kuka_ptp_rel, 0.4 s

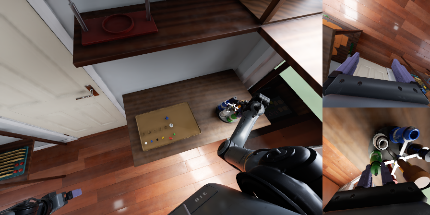R joints 3 10 71 85 2 -94 58, 184 -681 142, 0 -1 -100, 74 -67 1, 27. L joints 11 85 -35 119 -71 -16 119, 302 435 250, 0 0 -100, 0 100 0, 94. Torso joints 773. Base. Head -31 66. Camera 211 -32 944, 35 -22 -91, -52 -85 0

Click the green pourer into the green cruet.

R: PTP_REL {A1 0.47, A2 1.78, A3 -0.10, A4 1.25, A5 0.18, A6 -2.92, A7 -0.17}
R: GRIP(0.4)
L: PTP_REL {A1 0.15, A2 -0.56, A3 0.01, A4 0.00, A5 -0.31, A6 -0.29, A7 0.19}
